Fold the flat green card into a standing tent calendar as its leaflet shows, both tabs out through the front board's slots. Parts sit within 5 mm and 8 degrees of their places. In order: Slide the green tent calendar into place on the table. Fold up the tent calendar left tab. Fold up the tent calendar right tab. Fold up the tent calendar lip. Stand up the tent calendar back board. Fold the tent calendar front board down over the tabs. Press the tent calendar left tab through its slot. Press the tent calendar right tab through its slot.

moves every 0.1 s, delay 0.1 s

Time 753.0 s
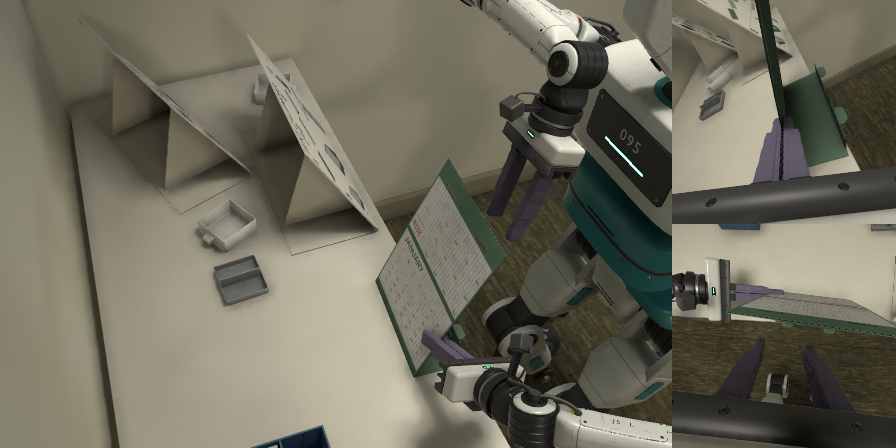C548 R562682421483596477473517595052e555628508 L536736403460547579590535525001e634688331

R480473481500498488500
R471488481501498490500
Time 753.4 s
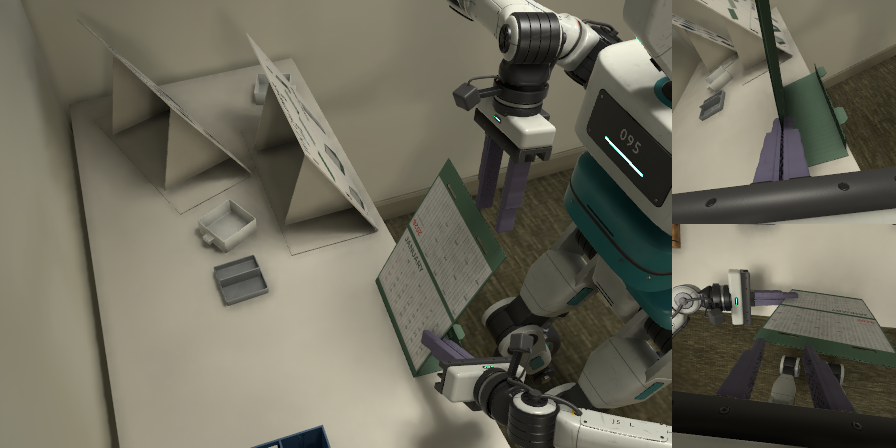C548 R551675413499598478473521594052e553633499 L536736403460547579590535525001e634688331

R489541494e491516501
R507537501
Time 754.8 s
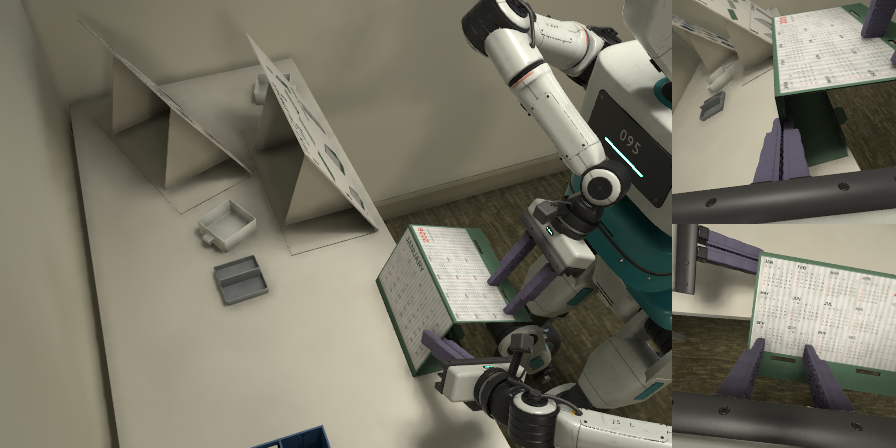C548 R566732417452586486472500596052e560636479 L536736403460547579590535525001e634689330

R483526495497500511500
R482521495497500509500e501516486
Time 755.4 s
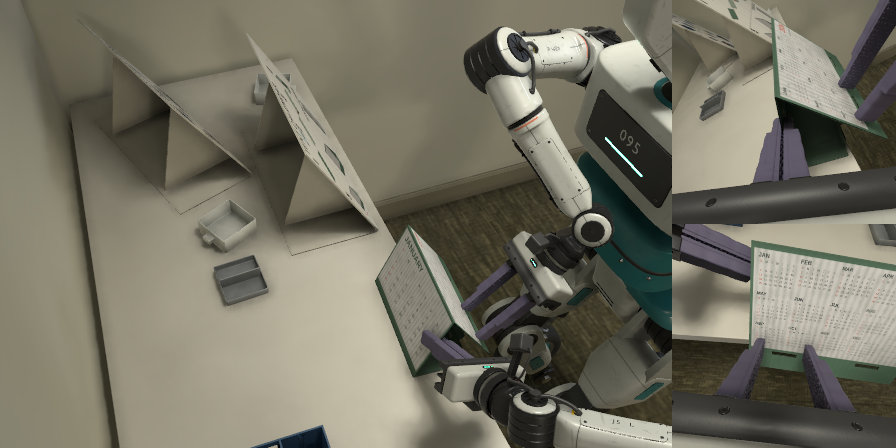C548 R556743414438577482472500596052e559647472 L536736403460547579590535525001e634689330

R493504498e493512503
R496503499 L501502499500500500500
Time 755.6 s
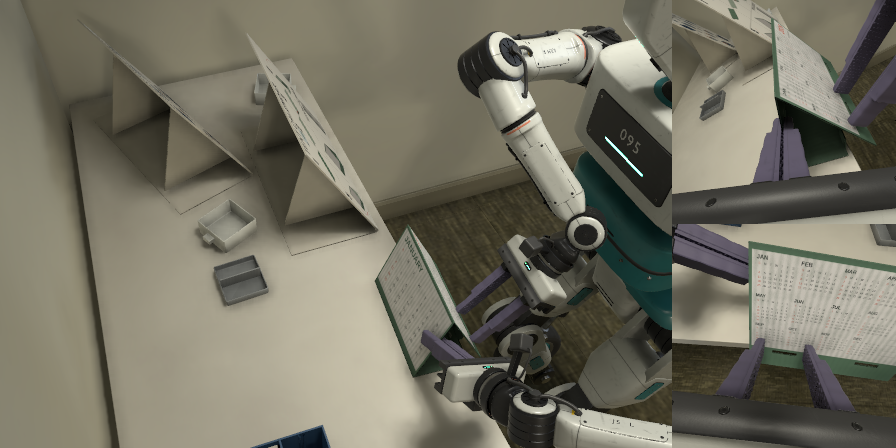C548 R554744413438577482473500596052e558649473 L536736403460547578590535526001e634688330

R498503499 L501502500499500501500
R499504500 L502502500499500502500
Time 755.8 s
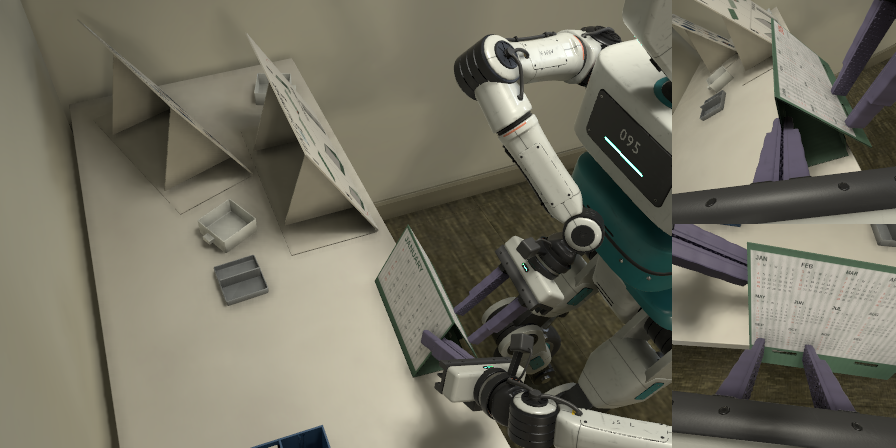C548 R554745413438577482472500596052e557650474 L536736403459547578590536525001e634688330

L502502500499500502500
R499502500
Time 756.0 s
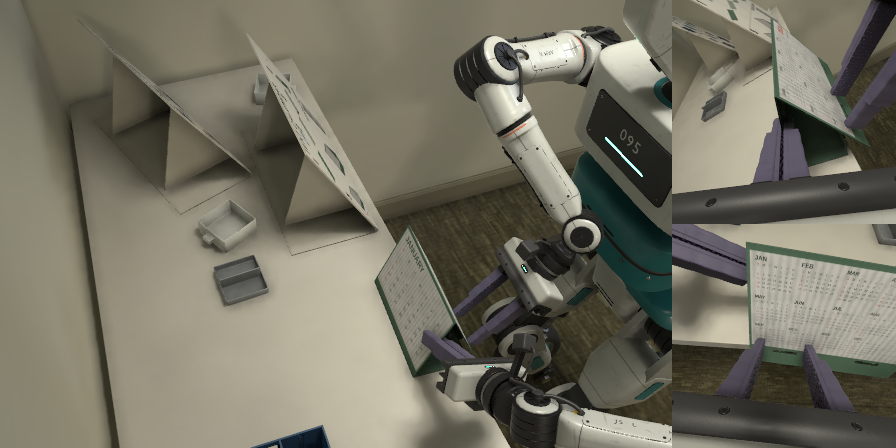C548 R554745413439577482472500596052e557650473 L536736403458547578589538525001e635689330

hold
hold
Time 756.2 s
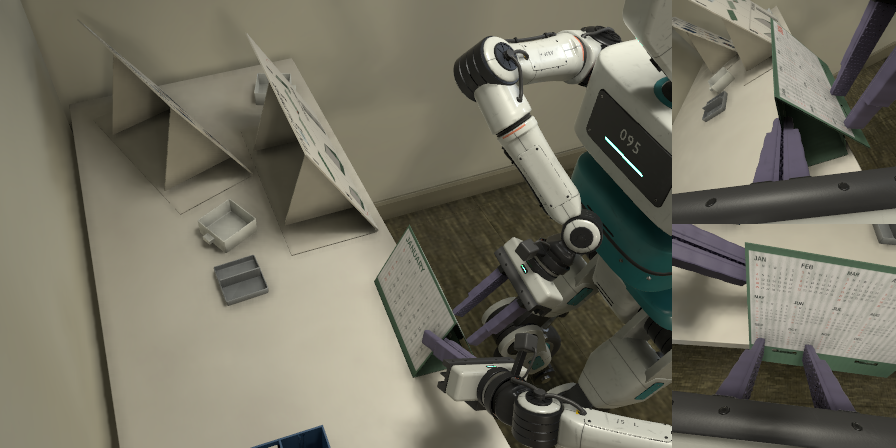C548 R554746413439577482472500596052e557650473 L536736403458547578589538525001e635689330

hold
R498500499
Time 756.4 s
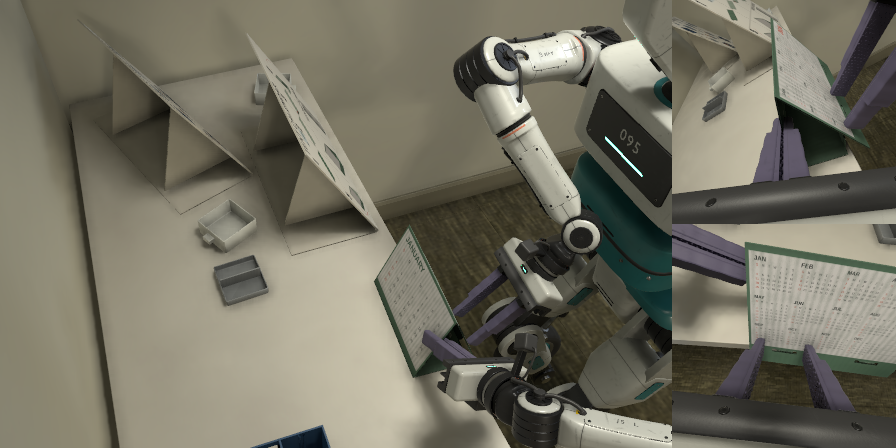C548 R554746413439577482472500596052e557650473 L536736403458547578589538525001e635689330

R497501498
R496501498
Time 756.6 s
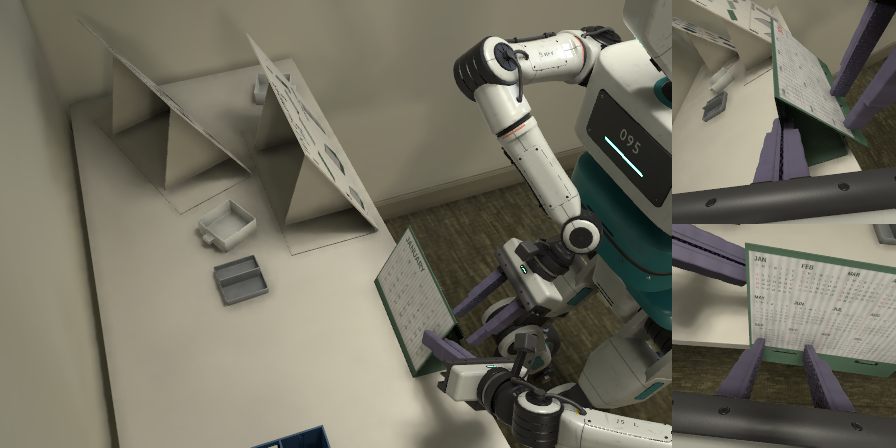C548 R553746413439577482472500596052e557650473 L536736403458547578589538525001e635689330

R495501499 L500501499501500498500
R495500499500500501500 L499501499501500497500
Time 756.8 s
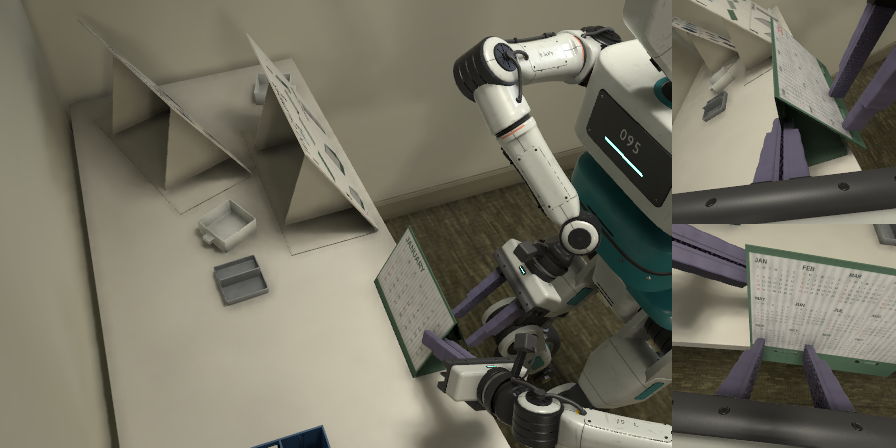C548 R553746413439577482472500596052e557651474 L536736403458546578589537526001e635689330

R496498499 L499501500501501496500
R498497500 L499501500501501495500
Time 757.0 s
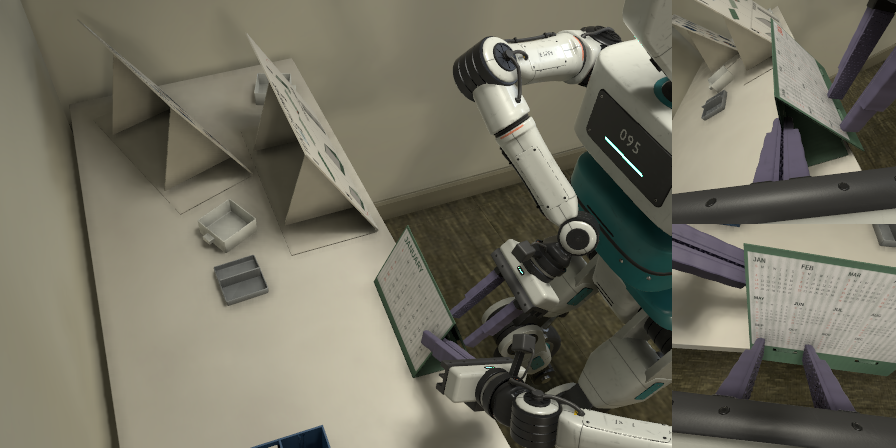C548 R552745413438576482472500596052e557650474 L536736403459547578590535526001e634689330

R498496500 L498500500501500495500
R498497499 L498501500501500496500
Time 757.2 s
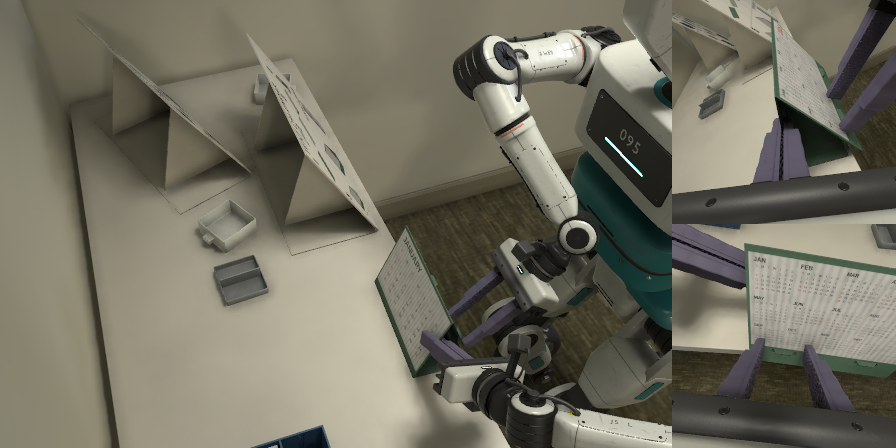C548 R551745413438576482472500596052e557650474 L535736403461548579591532526001e632688331

R498498499 L498501499501500496500
R497499499 L497501499
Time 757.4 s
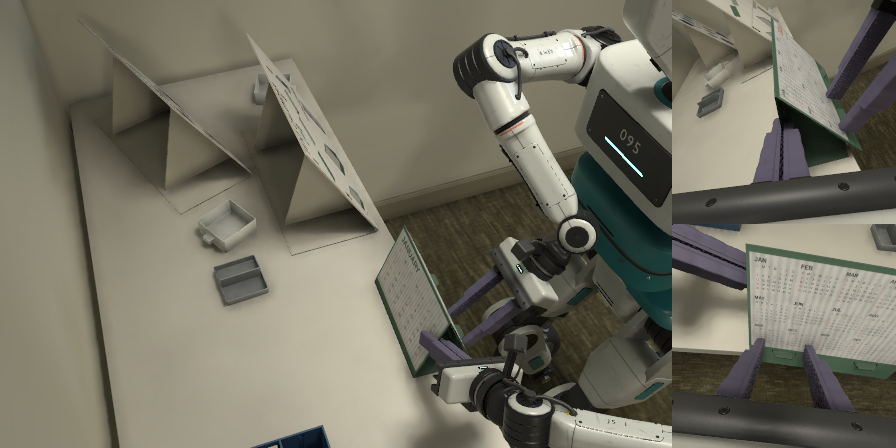C548 R551744412438576482472500596052e557650474 L535736403462548579592530526001e631688331

R494501498 L495501499
R488502496 L490502497500500500500
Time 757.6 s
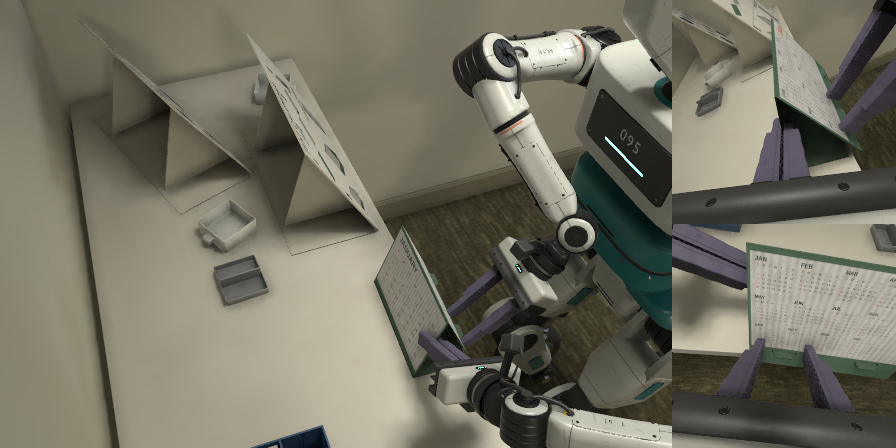C548 R550744412438576482472500596052e557650475 L534736402462548579592529527001e631688331

R482503495 L487502496
R481503495 L488502497500501500500
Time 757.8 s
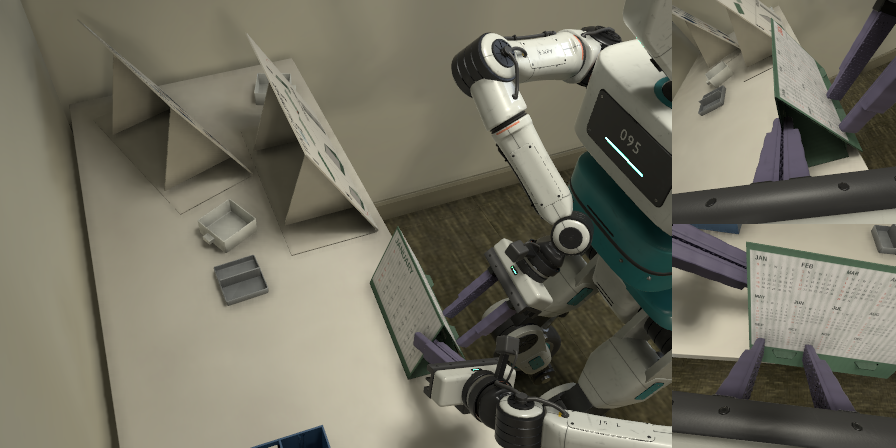C548 R547744411438576482472500596052e556650475 L531736402462548579592530527001e628689332

R482503495 L491502498
R484503496 L496501500
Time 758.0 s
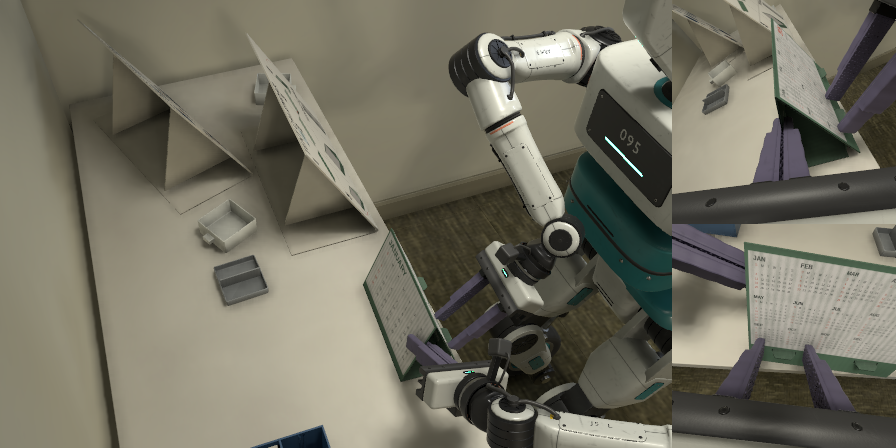C548 R544745410438577482472500596052e555651476 L528736401461548579591531526001e626689333

R484504497 L500501501
R484504497
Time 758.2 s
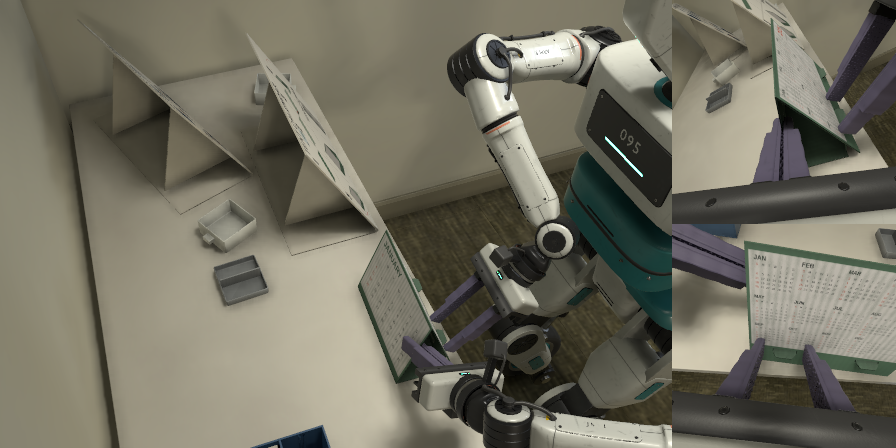C548 R542745409439577482472500596052e555651477 L527736400460548578591531527001e626689334

R485503497
R486502498
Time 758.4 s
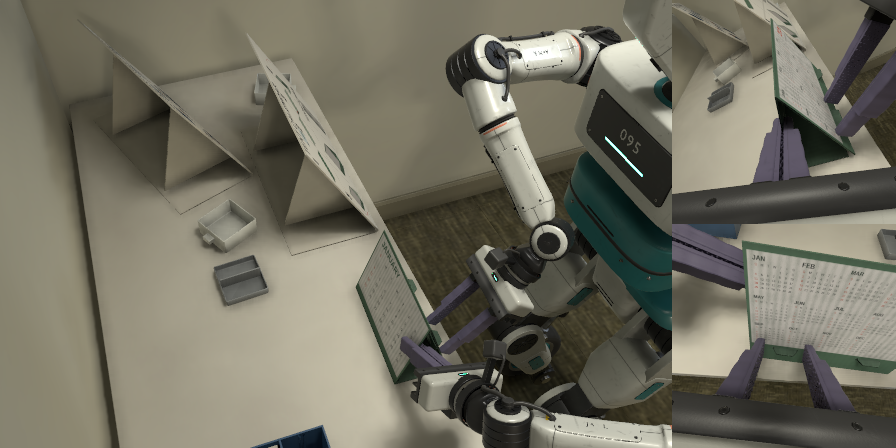C548 R541746409439577482471500596052e554652477 L526736400460548578591531528001e626689334

R489501499
R496499501
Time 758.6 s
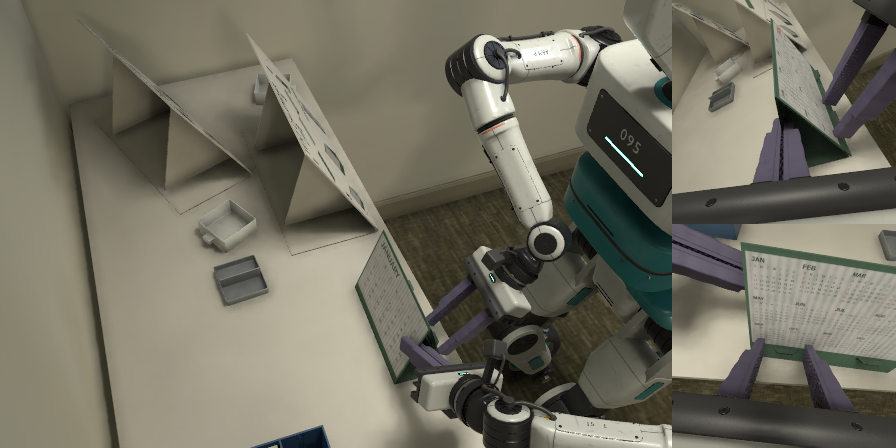C548 R540746409439577481471500596052e554652477 L526735400460548578591531528001e626689334

R504496503
R512495505
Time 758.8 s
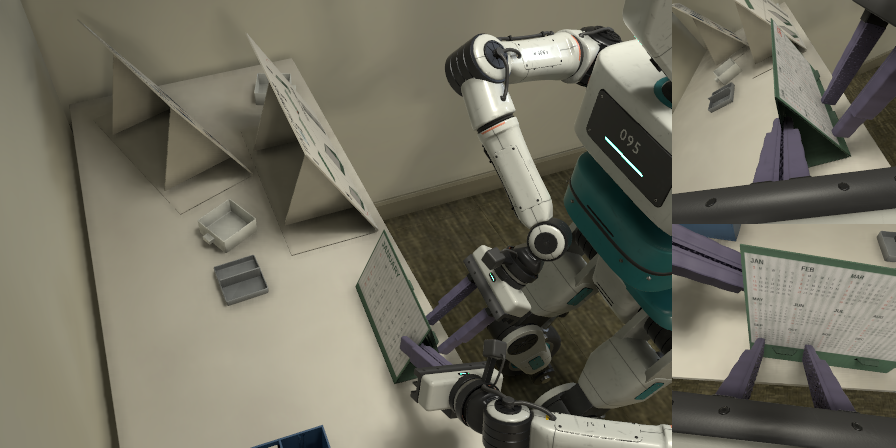C548 R541745409438577482472500596052e554651477 L527736400461548579591531527001e626689334

R516495505
R512496503
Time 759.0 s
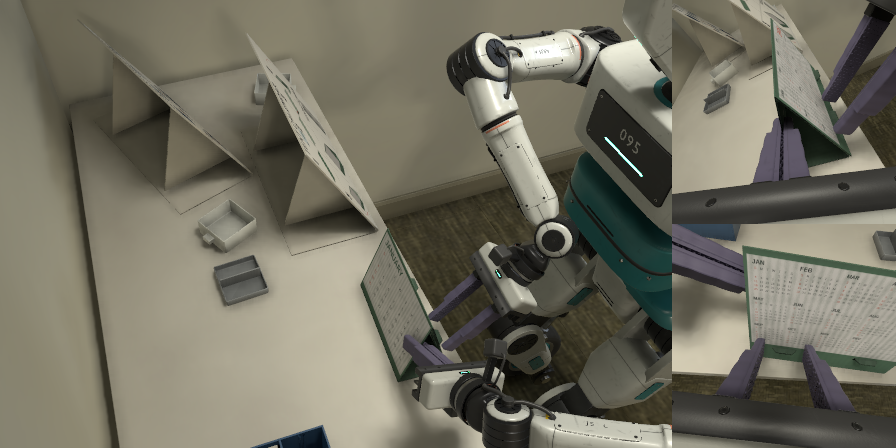C548 R544744410438576482472500596052e555650476 L528736401462548579592530526001e626689334

L501502501500500500500
hold
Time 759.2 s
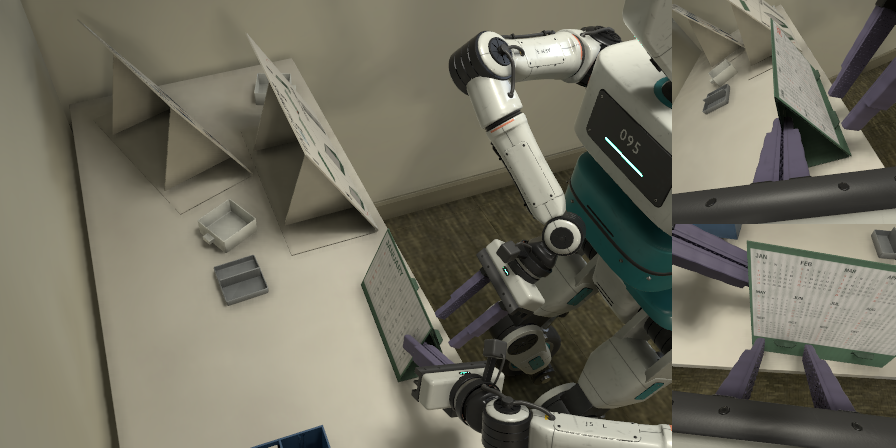C548 R545743411438576482472500596052e556650476 L528736401462548579592530526001e626689334

R500501500
hold
hold
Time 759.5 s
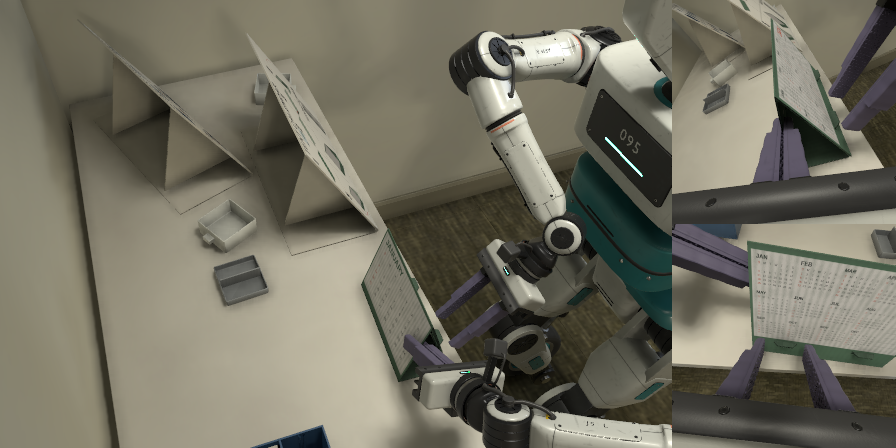C548 R545744411438576482472500596052e556650476 L528736401462548579592530526001e626689334

R499500506501500495511
R497499512503500490530
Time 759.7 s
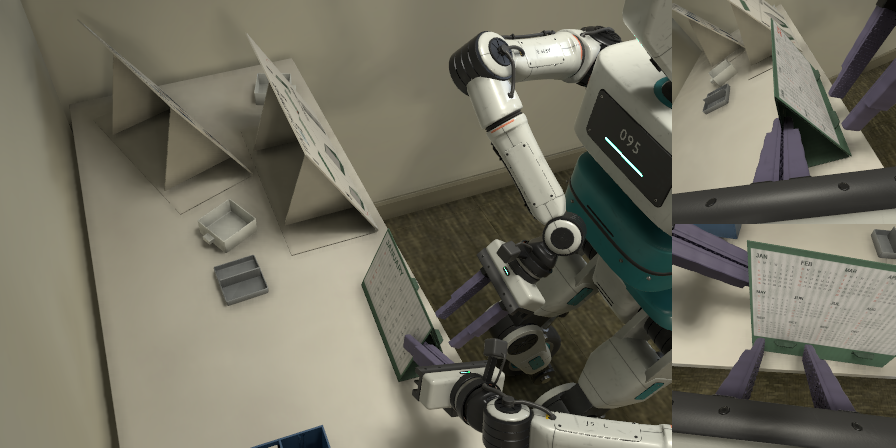C548 R545744412440578483472500596052e555650478 L528736401462548579592530526001e626689334

R494499518504500487500
R494500520505500484540
